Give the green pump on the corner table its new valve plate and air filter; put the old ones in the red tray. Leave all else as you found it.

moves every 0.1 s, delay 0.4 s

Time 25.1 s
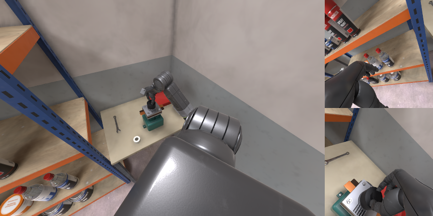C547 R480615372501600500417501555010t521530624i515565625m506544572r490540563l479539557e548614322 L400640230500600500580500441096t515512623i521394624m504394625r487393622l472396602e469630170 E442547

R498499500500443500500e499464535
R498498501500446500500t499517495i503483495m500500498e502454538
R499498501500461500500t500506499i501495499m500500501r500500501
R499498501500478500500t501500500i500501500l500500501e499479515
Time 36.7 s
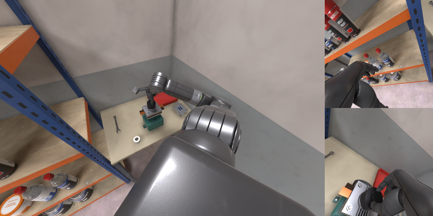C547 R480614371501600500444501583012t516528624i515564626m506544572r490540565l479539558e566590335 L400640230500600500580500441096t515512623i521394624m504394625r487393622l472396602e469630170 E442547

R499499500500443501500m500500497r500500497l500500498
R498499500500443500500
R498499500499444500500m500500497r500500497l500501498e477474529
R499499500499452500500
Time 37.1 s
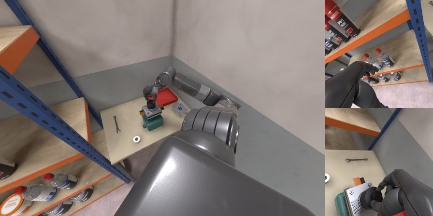C547 R480614371500600500401500514011t516528624i516564626m506544568r491540561l479540555e570586335 L400640230500600500580500441096t515512623i521394624m504394625r487393622l472396602e469630170 E442547

R499499500500471500500t500523492m500500497r500501498l500501498
hold
hold
Rm500501499r499501499l500501499
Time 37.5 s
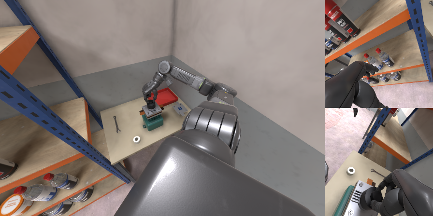C547 R480614371500600500412500453011t516528624i516564626m506544565r491540558l479540553e562576345 L400640230500600500580500441096t515512623i521394624m504394625r487393622l472396602e469630170 E442547

Rt500520494i503479493
R499499500500498500500t500508498i501491498
R499499500500495500500t500499500i500501500m500499501r501499501l500499501
R499499500500492500500
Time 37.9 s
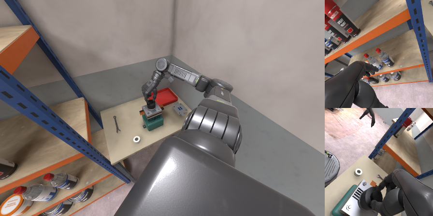C547 R480614371500600500417500445011t516529624i516564626m506544563r490541557l478541551e561575346 L400640230500600500580500441096t515512623i521394624m504394625r487393622l472396602e469630170 E442547

R499499500500493499500t500498500i500501500
R498499499500508499500t500498500i500501500e505503496
R498500499500527500500t499496500i500504500
R499500499500543500500i500504499m500500505r499500503l500500503e525518477
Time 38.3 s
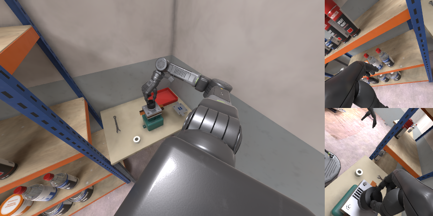C547 R480614371500600500420500440014t517527624i516566626m506544564r491540557l478541552e560575347 L400640230500600500580500441096t515512623i521394624m504394625r487393622l472396602e469630170 E442547

R500499499500550500500i499504499m500500506r499499504l500499503
R500499500500555500500m500500506
R499499500501556500500t499500500i499500500m500500506r500501504l501498503
R498499499501557500500m500500502r500501504l501499503
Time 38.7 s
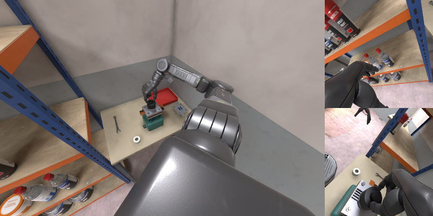C547 R480614371500600500404500472019t516523624i516570626m506543566r491540559l478541553e565578343 L400640230500600500580500441096t515512623i521394624m504394625r487393622l472396602e469630170 E442547

R498499499500556500500m500500502l501499503e499514492
R498500500500557500500m500500502r500500502
R498499501500557500500l500500502
R498499501501550500500t500505500i500496500r500500501
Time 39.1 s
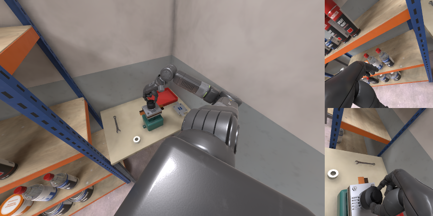C547 R480614371501600500407500536020t515523624i515571625m506543572r490540563l479539557e571585334 L400640230500600500580500441096t515512623i521394624m504394625r487393622l472396602e469630170 E442547

R498498501501534500500i500495500
R499499500500518500500t500505500i500495500
R499499500500509500500t500500499i500495500
R499499500500506500500t501500500i500495500
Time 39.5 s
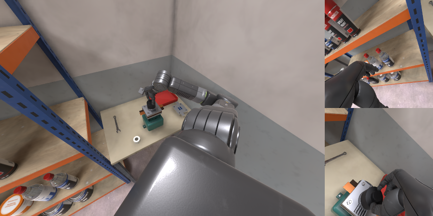C547 R480614371500600500454500589018t515524624i515570625m507543574r490540566l479539559e566588337 L400640230500600500580500441096t515512623i521394624m504394625r487393622l472396602e468630170 E442547

R498499500500500499500t501504499i501497499
R499499499500488499500t501514497i502490497m500500498r500500498l500501498
R499499499499467499500t502522494i503482494m500500497r500500497l501500497
R499498499499450500500t502524492i503479492l501501497
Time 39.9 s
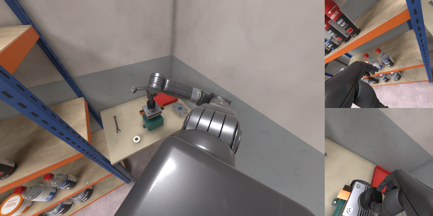C547 R480614372500600500472500596014t515525624i515565626m507543574r490540566l479539560e562588339 L400640230500600500580500441096t515512623i521394624m504394625r487393622l472396602e469630170 E442547

R499497500500443500500i503478492m500500497r500500497l501501497
R499497500500442501500m500500497r500500497
R499497500500443501500t501522493m500500497l500500498
R498497500500442501500m500500497r500500497l500500498e494485513
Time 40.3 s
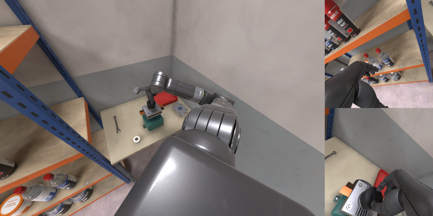C547 R480614371501600499440501580011t515529624i515564625m507543572r490540563l479539557e568586336 L400640230500600500580500441096t515512623i521394624m504394625r487393622l472396602e469630170 E442547

R498497500500442500500
R498497500500445500500m500500497r500501497l500501498
R499497500500463501500
R499498500500483501500m500500497l500501498
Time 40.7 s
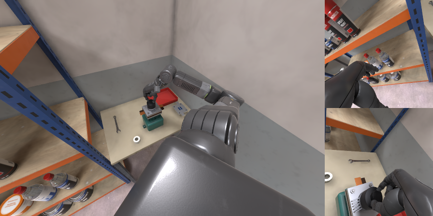C547 R480613371501600500400501506010t515529624i515564625m507543568r490540560l479540554e571582337 L400640230500600500580500441096t515512623i521394624m504394625r487393622l472396602e468630170 E442547

Rr499501498
R499499499500499500500
Rm500501499l500501499
hold
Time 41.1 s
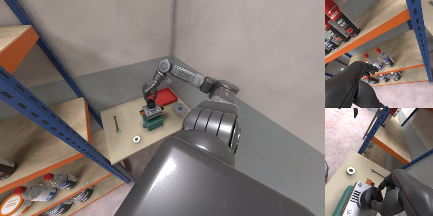C547 R480613371500600500407500464010t515529624i515564625m507543565r490541558l479541552e566575343 L400640230500600500580500441096t515512623i521394624m504394625r487393622l472396602e469630170 E442547

Rm500501499r500502499
R499494499
R499486499
R499478499
R499475500
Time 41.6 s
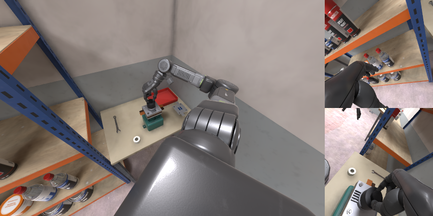C547 R480613371500600500407500463011t515529624i515564625m507545563r490543556l478542551e566575344 L400640230500600500580500441096t515512623i521394624m504394625r487393622l472396602e469630170 E442547

R503478505500502499500
R509483513500505499500
R515492520499510500500
R517499522499515500500
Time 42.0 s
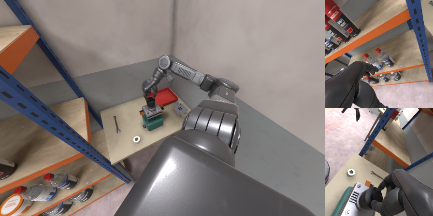C547 R480606371500600500407500463011t515529624i515564625m507545563r490543555l478542550e565572344 L400640230500600500580500441096t515512623i521394624m504394625r487393622l472396602e469630170 E442547

R517505522500519500500
R518507524501521499500
R520510526501522499500
R520513526500521499500
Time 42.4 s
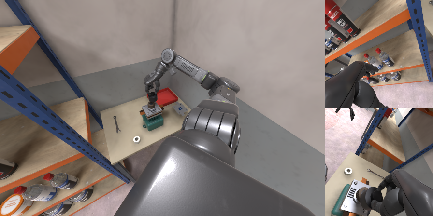C547 R486603379500600499403500478011t515529624i515564625m507545563r490543555l478542550e566574343 L400640230500600500580500441096t515512623i521394624m504394625r487393622l472396602e469630170 E442547

R519517525500521500500
R516521522500521500500e507510489
R514529520501518500500
R513539518501512499500
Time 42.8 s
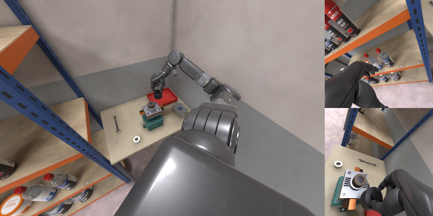C547 R493606388500600500400500503011t515529624i515564625m507545563r490543555l478542550e569580339 L400640230500600500580500441096t515512623i521394624m504394625r487393622l472396602e469630170 E442547

R510550514500506499500
R506556509
R502560504
R500561501t500522493i504477492
